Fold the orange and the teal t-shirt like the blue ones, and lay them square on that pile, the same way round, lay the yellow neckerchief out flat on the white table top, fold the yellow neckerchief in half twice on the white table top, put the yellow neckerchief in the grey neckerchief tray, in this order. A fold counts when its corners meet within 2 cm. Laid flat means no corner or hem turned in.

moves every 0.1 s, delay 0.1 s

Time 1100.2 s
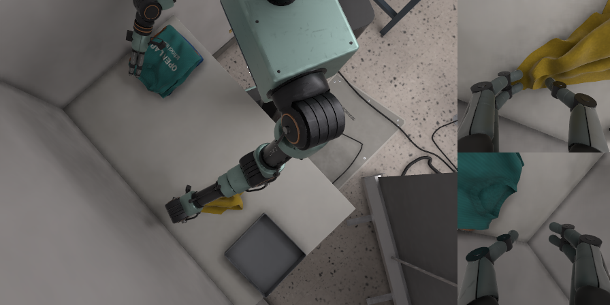C584 R420780357464576446509445417050t500466645i512533647m488533646e514732425 L462828231500600500595500469034t500527646i512475646m488475646e528735262

Lt500495500i500504500m500504500
Lt500495500i500504500m500504500
L503503501t500495500i500504500m500504500
Lt500496500i500504500m500504500
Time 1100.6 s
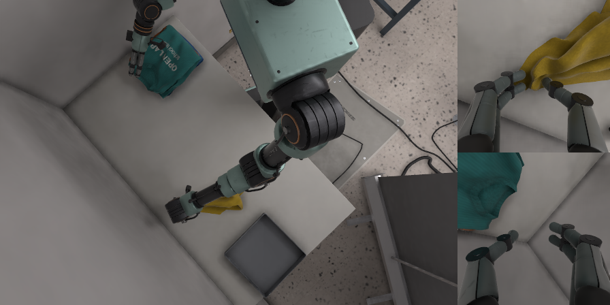C584 R420780357464576446509445417050t500466645i512533647m488533646e514732425 L462828231500600499595500469025t500521645i512479646m488480646e528735262

Lt500496500m500504500
Lt500496500i500504500m500504500
Lt500496501m500504501
L503504500t500496501i500503501m500504501
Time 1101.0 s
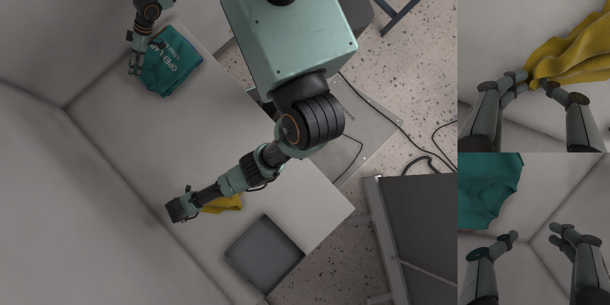C584 R420780357464576446509445417050t500466645i512533647m488533646e514732425 L462828231500600499595499469016t500516645i512483646m488484646e528735262

Lt500496500i500503500m500504500
L504504500t500495500i500504500m500505500
L504504500t500500499i500505500m500506500
Li500505500
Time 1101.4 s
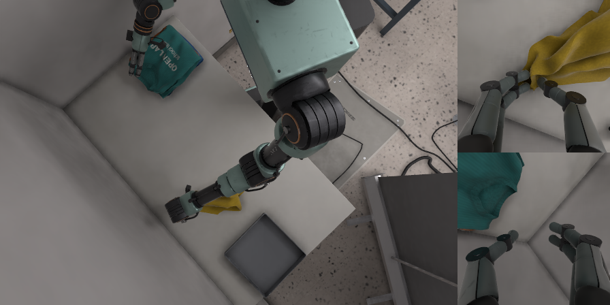C584 R420780357464576446509445417050t500466645i512533647m488533646e514732425 L462828231500600499595499469010t500513646i512486646m488487647e528735262

Li500505500m500501499
L504503500t500499500i500505500
L505503500t500499500i500505500
Li500505500
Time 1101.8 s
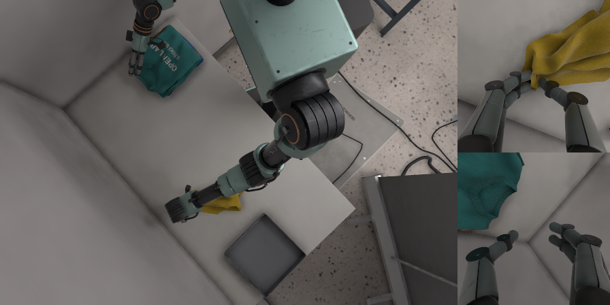C584 R420780357464576446509445417050t500466645i512533647m488533646e514732425 L461828231500600499595500469008t500515645i512491647m488488647e528735262

L504504500i500505500
Li500505500
Li500505500
L504503500t500489496i500507496m500508497
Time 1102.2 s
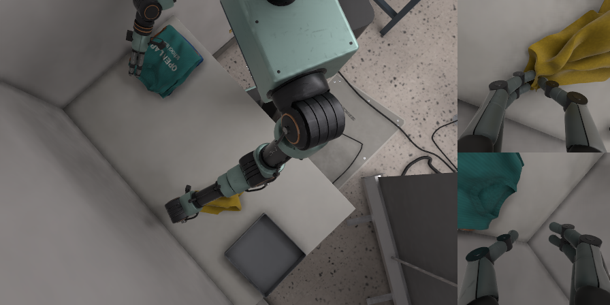C584 R420780357464576446509445417050t500466645i512533647m488533646e514732425 L461828231500600500595500469006t500515645i512496647m488487647e528735262

Lt500479490i500514492m500516493
Lt500472484i500519488m500522490
L503503500
Lt500476486m500514493
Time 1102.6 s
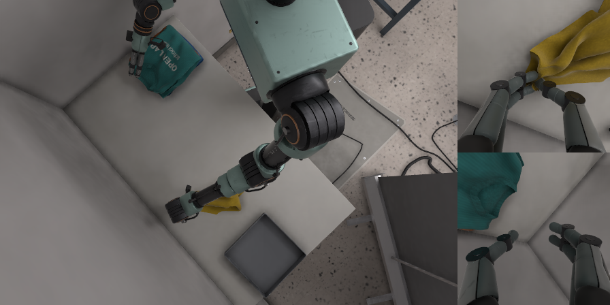C584 R420780357464576446509445417050t500466645i512533647m488533646e514732425 L462828231501600500595499469000t500510644i512498645m488496643e528735262

L503503500
hold
hold
L503504500
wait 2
L503503500
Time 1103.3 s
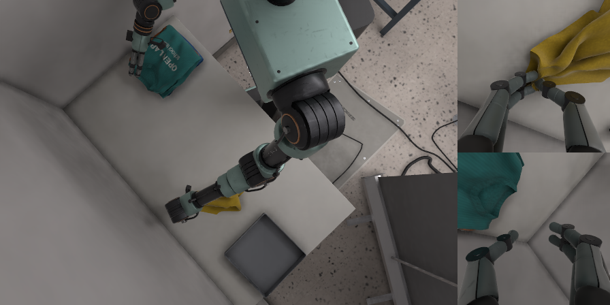C584 R420780357464576446509445417050t500466645i512533647m488533646e514732425 L462828231500600500595500469000t500509644i512499645m488497643e528735262

hold
hold
hold
hold
hold
L503504500
hold
hold
L503503500
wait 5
L503504500
hold
hold
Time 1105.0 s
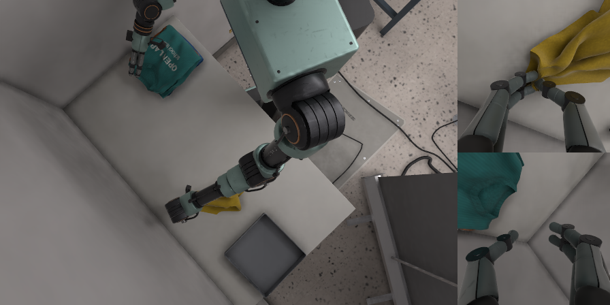C584 R420780357464576446509445417050t500466645i512533647m488533646e514732425 L462828231500600500595499469000t500509644i512499645m488497643e528735262

L503503500
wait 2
L503501500
L504497500501500501500
L504491500
L503484500500500502500
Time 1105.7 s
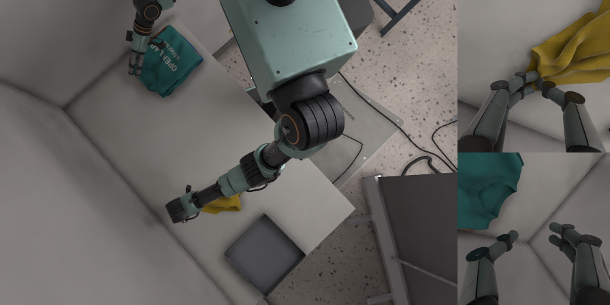C584 R420780357464576446509445417050t500466645i512533647m488533646e514732425 L462827232500600501595500469000t500509644i512499645m488497643e529735262

L502476501500501502500
L503472501501501502500
L502470501502500503500
L502470501502500503500
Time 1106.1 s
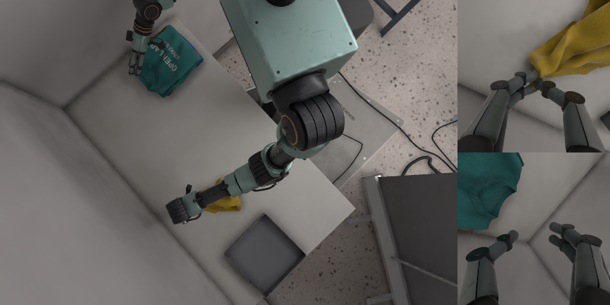C584 R420780357464576446509445417050t500466645i512533647m488533646e514732426 L462817232497600501595503468000t500509644i512499645m488497643e535737263

L502471501501501503500
L502471501501501503500
L501470501
L501470501502500503500
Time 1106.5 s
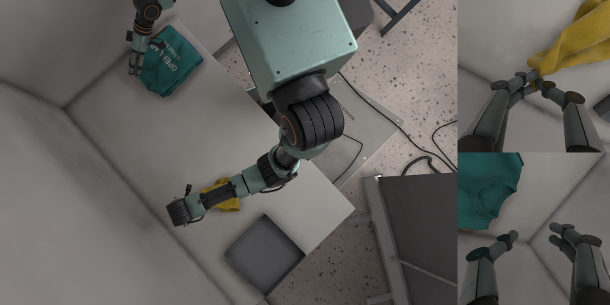C584 R420780357464576446509445417050t500466645i512533647m488533646e514732425 L462804233493600503594508467000t500509644i512499645m488497643e541737262

L500471502503501505500
L501471501503503506500
L500470502503503508500
L500471502503503509500
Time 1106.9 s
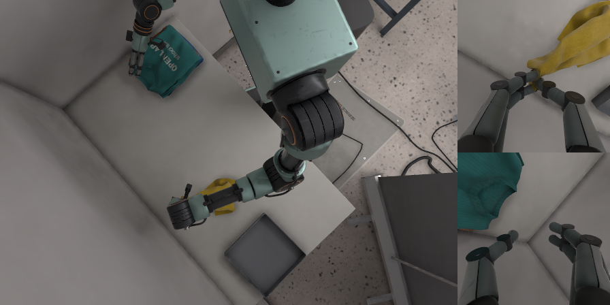C584 R420780357464576446509445417050t500466645i512533647m488533646e514732425 L461792234486599506593515465000t500509644i512499645m488497643e546737259

L498472503503504509500
L498473503503504508500
L499482502502502506500
hold
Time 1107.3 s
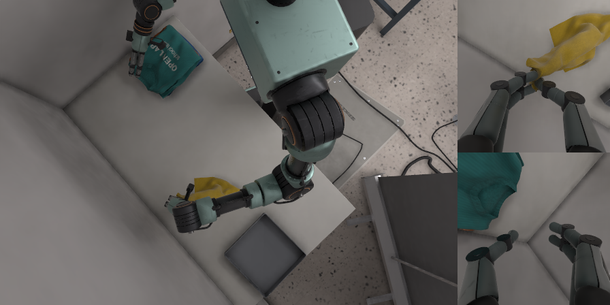C584 R420780357464576446509445417050t500466645i512533647m488533646e514732425 L460780236475596510588527462000t500509644i512499645m488497643e552735254

hold
hold
hold
hold
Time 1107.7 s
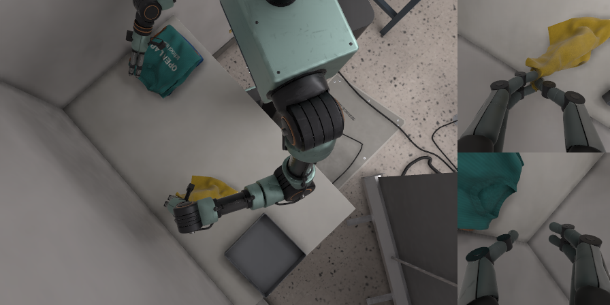C584 R420780357464576446509445417050t500466645i512533647m488533646e514732425 L460779236473596511588529462000t500509644i512499645m488497643e553734253

L503501498
hold
L502502498
L502501498
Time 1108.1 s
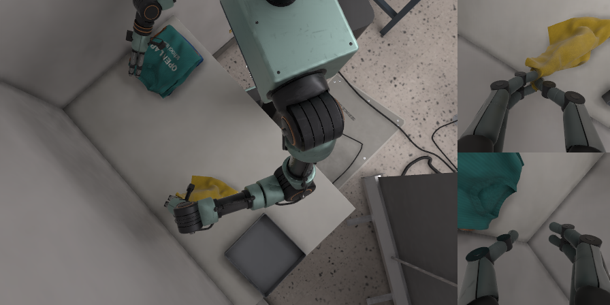C584 R420780357464576446509445417050t500466645i512533647m488533646e514732425 L460780236473596511588529462000t500509644i512499645m488497643e553734253

hold
hold
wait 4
L500489501501502504500
L498477503502503507500
